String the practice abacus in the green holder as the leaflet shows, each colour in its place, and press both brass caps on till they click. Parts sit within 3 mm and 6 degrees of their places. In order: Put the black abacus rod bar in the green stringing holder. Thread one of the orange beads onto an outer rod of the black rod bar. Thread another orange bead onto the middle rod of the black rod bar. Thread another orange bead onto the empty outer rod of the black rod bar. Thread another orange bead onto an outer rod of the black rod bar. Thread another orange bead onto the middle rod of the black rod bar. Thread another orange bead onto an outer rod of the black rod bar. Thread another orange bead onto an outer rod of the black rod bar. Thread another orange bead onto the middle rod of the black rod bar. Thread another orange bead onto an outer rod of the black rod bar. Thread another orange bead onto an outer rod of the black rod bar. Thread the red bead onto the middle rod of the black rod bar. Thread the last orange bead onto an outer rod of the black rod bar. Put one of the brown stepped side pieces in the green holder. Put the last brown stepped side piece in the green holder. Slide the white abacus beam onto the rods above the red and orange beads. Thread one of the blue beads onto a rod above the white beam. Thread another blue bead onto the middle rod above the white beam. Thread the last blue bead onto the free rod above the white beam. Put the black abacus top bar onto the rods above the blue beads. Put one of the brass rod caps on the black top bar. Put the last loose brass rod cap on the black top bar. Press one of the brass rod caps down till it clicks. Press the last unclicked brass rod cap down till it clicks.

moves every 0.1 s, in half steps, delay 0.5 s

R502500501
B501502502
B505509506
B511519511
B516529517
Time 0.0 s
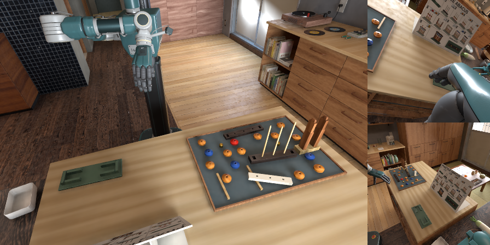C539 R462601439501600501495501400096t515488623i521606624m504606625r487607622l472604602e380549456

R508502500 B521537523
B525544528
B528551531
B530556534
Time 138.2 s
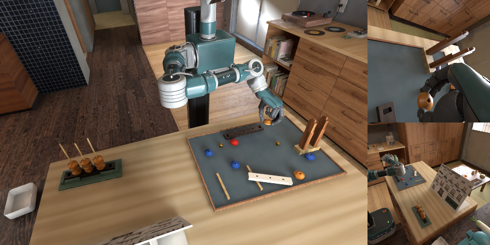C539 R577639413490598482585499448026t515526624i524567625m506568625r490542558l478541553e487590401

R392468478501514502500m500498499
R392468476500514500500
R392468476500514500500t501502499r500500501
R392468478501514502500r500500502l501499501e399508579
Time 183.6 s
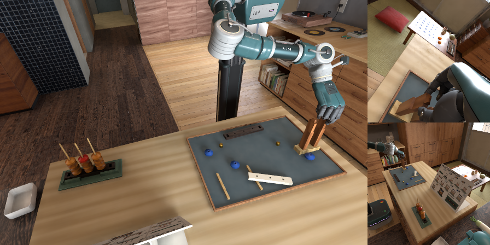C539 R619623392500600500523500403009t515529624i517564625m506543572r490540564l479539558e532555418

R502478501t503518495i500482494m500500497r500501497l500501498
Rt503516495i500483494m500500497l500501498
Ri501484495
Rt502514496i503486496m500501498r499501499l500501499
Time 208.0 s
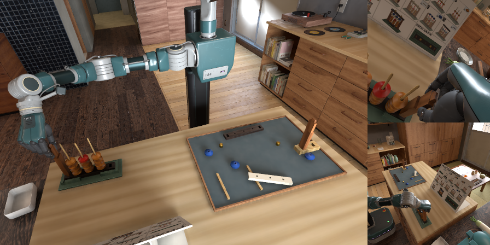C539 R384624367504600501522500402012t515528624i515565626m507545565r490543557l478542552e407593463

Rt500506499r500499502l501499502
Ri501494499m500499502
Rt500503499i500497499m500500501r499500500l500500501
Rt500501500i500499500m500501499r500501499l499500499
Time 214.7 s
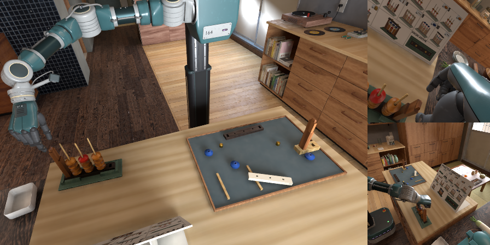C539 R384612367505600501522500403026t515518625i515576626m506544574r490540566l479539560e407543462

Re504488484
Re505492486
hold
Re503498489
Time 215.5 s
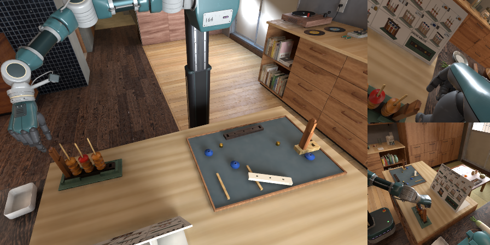C539 R384612367505600501522499403026t515518625i515576626m506544574r490540566l479539560e409533458

R504488493500494500500
R510480483501488502500
R525474470501478502500
R540470464500470500500
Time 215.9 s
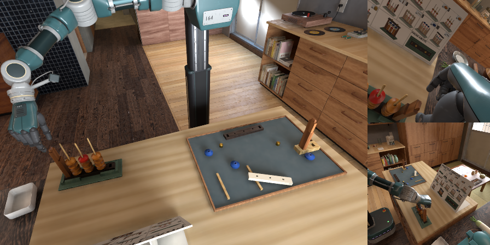C539 R384612367505600501522500403026t515518625i515576626m506544574r490540566l479539560e409532458

R555468466500464500500
R567470473499462502500e516504460
R574474484499460502500e512494470
R576478491498460501500e513498473
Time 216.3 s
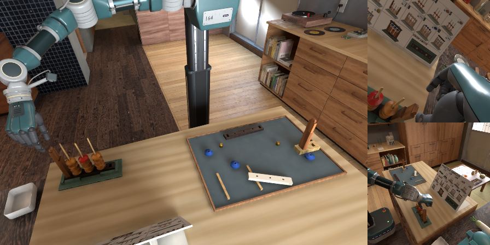C539 R385610365504600501528500404026t515518625i515576626m506544574r490540566l479539560e410533456

R578482495500462500500
R578488497500462500500
R581488499500462500500
R579488501500462500500
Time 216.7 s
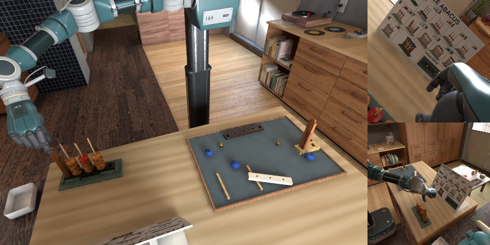C539 R396604358503600502552500414026t515519625i515576626m506544574r490540566l479539560e413535448

R580488503501460502500
R580490505500460500500
R578492505500462500500
R579492507498462501500
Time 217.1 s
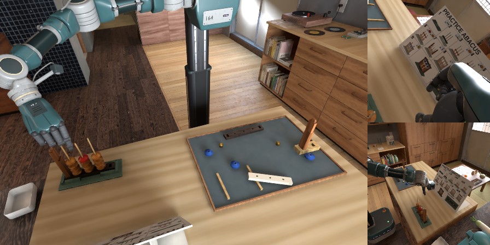C539 R412601356503600502573500432026t515519625i515576626m506544574r490540566l479539560e414534445

R579492509498462501500
R579494509500462500500
R579494509500462500500e522496467
R579496509500462500500e524498468
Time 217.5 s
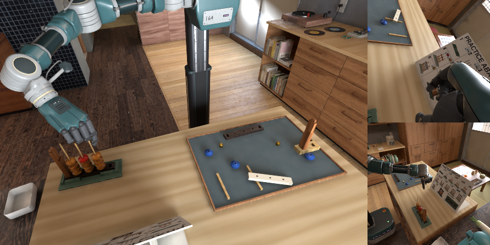C539 R428600356502600503589500455026t515519625i515576626m506544574r490540566l479539560e416535442

R577494510498462501500e524502466
R578498512500460500500
R577496514500460500500
R578496514500462500500
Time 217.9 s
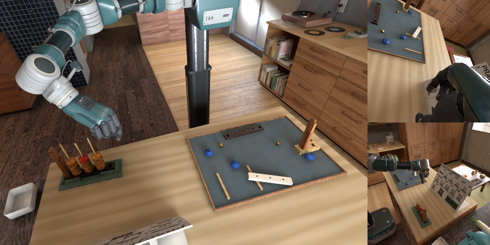C539 R444599357501600503598500481026t515519625i515576626m506544574r490540566l479539560e419535438

R578498514498462501500
R578500514498462501500
R578500514500462500500e540500464
R578498514500462500500
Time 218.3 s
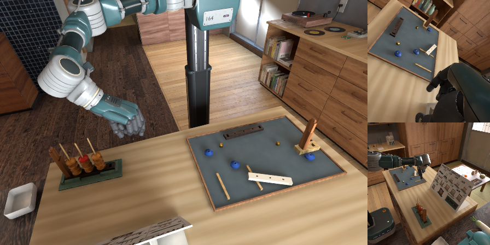C539 R459598359500600502600500510026t515519625i515576626m506544574r490540566l479539560e424535432

R578498514500462500500
R577500516500462500500
R577500516498460501500
R577500516498460501500e553500465
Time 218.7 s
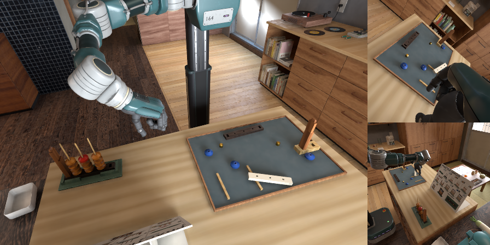C539 R475598361499600501593500536026t515519625i515576626m506544574r490540566l479539560e430536425

R577502516500462500500e558500463
R577500516500462500500e563504464
R577500516500462500500e562504470
R577502516498462501500e565504472
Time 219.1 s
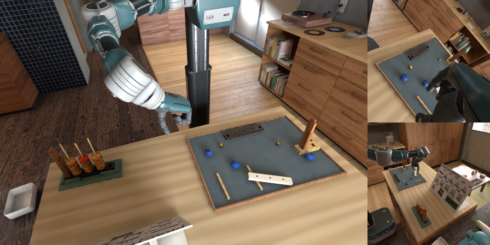C539 R491598363499600502580500560026t515519625i515576626m506544574r490540566l479539560e439537418

R577502516498462501500e569504473
R578504518499462498500e574504474
R576504519500462500500
R576504519500462500500
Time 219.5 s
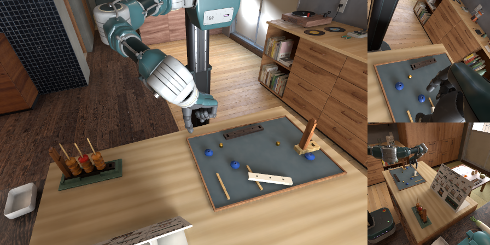C539 R506599366499600501560500580026t515519625i515576626m506544574r490540566l479539560e450537410

R576506519498460501500
R576508519498460501500
R576506519500462500500
R576508519500462500500e593502497
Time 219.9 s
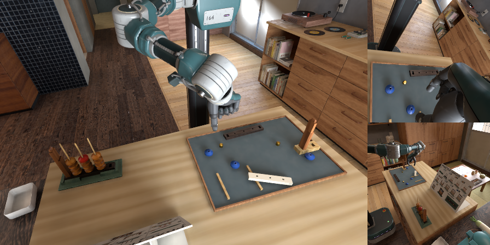C539 R522600369500600500536500593026t515519625i515576626m506544574r490540566l479539560e464537405

R571510518499464498500e589500500
R565512517498466499500
R549514513498474501500
R532512512498482501500
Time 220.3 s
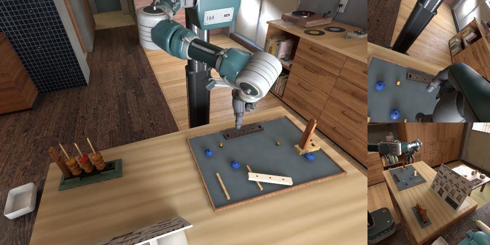C539 R537601372500600500508500600026t515519625i515576626m506544574r490540566l479539560e480539401

R514508506500490500500
hold
hold
hold
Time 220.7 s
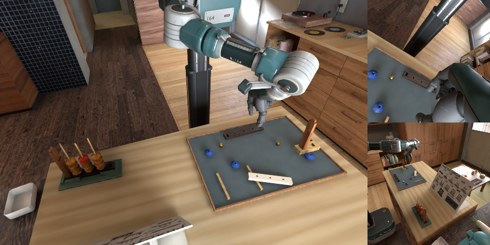C539 R552604375500600500483500598026t515519625i515576626m506544574r490540566l479539560e498539401

B500501500
B500507500
B501518500
R505498505 B502532500
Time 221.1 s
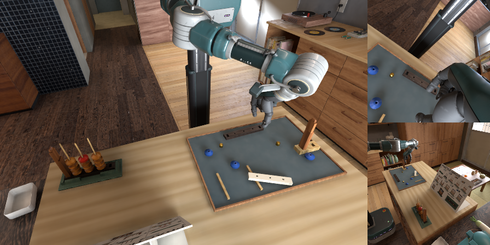C539 R554605375500600500477500597026t515519625i515576626m506544574r490540566l479539560e504541402

B503544500
B504554501
B504559501
B504562500
B504560500
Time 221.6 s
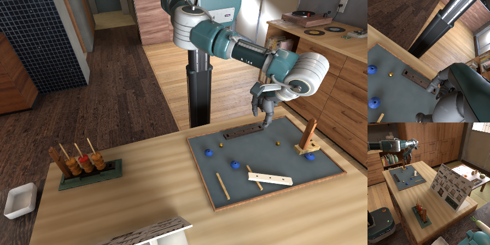C539 R556605376501600500477500597026t515519625i515576626m506544574r490540566l479539560e506541403

B503556500
B503548501
B502538500
B502526500
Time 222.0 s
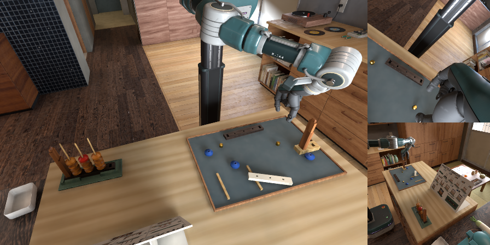C539 R578605381500600500476500597026t515519625i515576626m506544574r490540566l479539560e527541408

B501513500
hold
hold
hold
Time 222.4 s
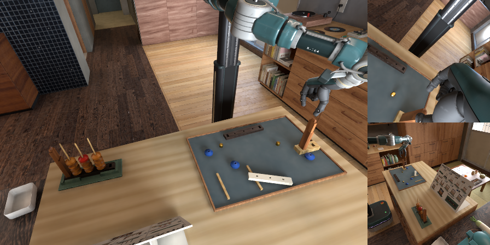C539 R601605387500600500477500597026t515519625i515576626m506544574r490540566l479539560e549541414

hold
hold
hold
hold
